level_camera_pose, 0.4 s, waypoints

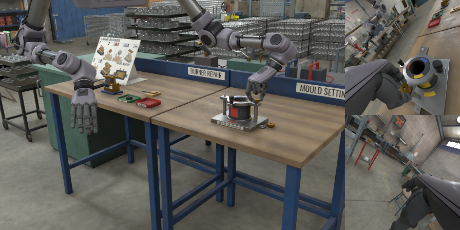R -275 410 1050, 6 95 -29, 21 -30 -93, 96, tips 15 -12 123, 26 105 124, 5 106 125, -16 106 122, -40 102 103. L 331 428 1374, 0 100 0, 98 0 17, 20, tips 15 -29 124, 22 -65 125, 5 -63 124, -12 -43 56, -28 -40 51. Base. Camera 552, -1 33 94, 100 4 0
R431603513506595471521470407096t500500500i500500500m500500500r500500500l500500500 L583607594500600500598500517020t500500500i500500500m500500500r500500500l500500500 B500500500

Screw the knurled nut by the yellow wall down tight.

R431603513505596472522472407096 L582606594500600501595500531023t500501499i500498500m500499500 B500501500
